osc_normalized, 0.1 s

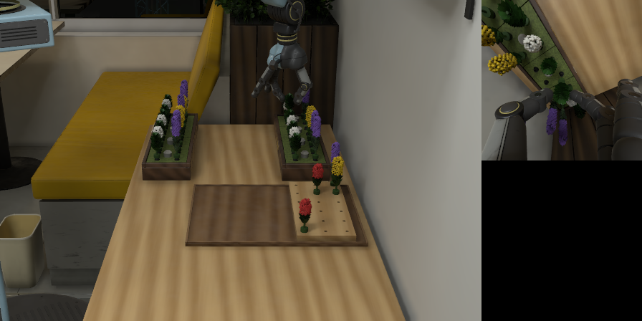R 886 -84 157, 12 6 -99, -44 90 0, 30, tips 0 -28 176, 30 108 170, 0 25 178, -30 97 176. Base. Camera -224 -1707 780, 46 80 -39, 87 -50 0

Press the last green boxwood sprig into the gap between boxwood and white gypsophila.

[0.001, -0.001, -0.031, 0.007, -0.007, 0.000, 0.80, 0.000, 0.000, 0.000, 0.000, 0.000, 0.000, 0.000, 0.000, 0.000, 0.000, 0.000, 0.000, 0.000, 0.000, 0.000]
